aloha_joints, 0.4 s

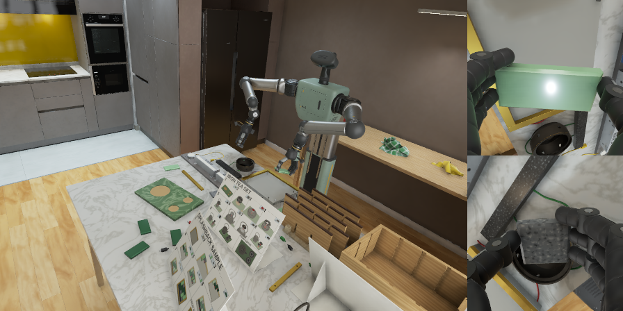R joints 86 63 -101 128 -70 -35 -70, 490 -287 163, 43 -6 -90, -69 -66 -28, 46, tips 0 -33 145, 23 18 144, 0 30 146, -23 30 146. L joints 91 42 -108 126 -66 -28 -23, 472 138 151, 34 -10 -94, 91 -21 35, 98, tips 0 60 145, 23 -37 147, 0 -55 147, -23 -55 147. Torso joints 892. Base. Camera 1746 1137 1080, -57 -67 -47, -78 62 7
[1.582, 0.727, -1.881, 2.200, -1.153, -0.497, -0.403, 0.77, 0.000, 0.060, 0.145, 0.023, -0.037, 0.147, 0.000, -0.055, 0.147, -0.023, -0.055, 0.147, 1.499, 1.092, -1.767, 2.230, -1.220, -0.607, -1.226, 0.36, 0.000, -0.033, 0.145, 0.023, 0.018, 0.144, 0.000, 0.030, 0.146, -0.023, 0.030, 0.146, 0.892, 0.000, 0.000, 0.000]

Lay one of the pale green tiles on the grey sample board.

[1.488, 0.539, -1.845, 1.998, -1.163, -0.395, -0.199, 0.66, 0.000, 0.040, 0.146, 0.023, -0.037, 0.147, 0.000, -0.037, 0.147, -0.023, -0.038, 0.147, 1.499, 1.093, -1.767, 2.230, -1.219, -0.606, -1.228, 0.25, 0.000, -0.016, 0.141, 0.023, 0.018, 0.144, 0.000, 0.015, 0.142, -0.023, 0.016, 0.143, 0.892, 0.000, 0.000, 0.000]
